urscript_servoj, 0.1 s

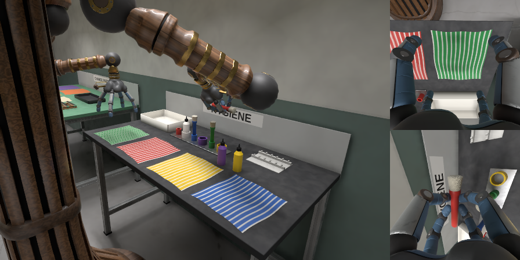R joints 43 63 -98 119 19 -86 -58, 736 -90 237, 71 -1 -71, -48 73 -49, 27, tips 0 -25 178, 23 2 177, 2 22 178, -23 -2 177. L joints 100 63 -103 132 61 -99 -13, 420 451 169, 0 0 -100, -71 71 0, 195, tips 0 110 179, 110 0 179, 0 -110 179, -110 0 179. Torso joints 462. Base. Camera -211 -836 529, 67 67 -33, 71 -70 2
servoj([0.7442, 1.0972, -1.7041, 2.0686, 0.3270, -1.4947, -1.0095]) # right
rq_move(220) # right
set_thumb([0.000, -0.025, 0.178]) # right
set_index([0.023, 0.002, 0.177]) # right
set_middle([0.002, 0.022, 0.178]) # right
set_ring([-0.023, -0.002, 0.177]) # right
servoj([1.7530, 1.0962, -1.7898, 2.2969, 1.0725, -1.7290, -0.2320]) # left
rq_move(0) # left
set_thumb([0.000, 0.110, 0.179]) # left
set_index([0.110, 0.000, 0.179]) # left
set_middle([0.000, -0.110, 0.179]) # left
set_ring([-0.110, 0.000, 0.179]) # left
set_torso([0.462])
set_base([0.000, 0.000, 0.0000])

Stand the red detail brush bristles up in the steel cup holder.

servoj([0.7212, 1.1037, -1.7123, 2.0677, 0.3086, -1.5065, -1.0118]) # right
rq_move(240) # right
set_thumb([0.001, -0.014, 0.172]) # right
set_index([0.010, -0.009, 0.170]) # right
set_middle([-0.009, 0.008, 0.170]) # right
set_ring([-0.010, 0.008, 0.170]) # right
servoj([1.7539, 1.0960, -1.7899, 2.2950, 1.0729, -1.7277, -0.2343]) # left
set_base([0.000, 0.000, 0.0001])
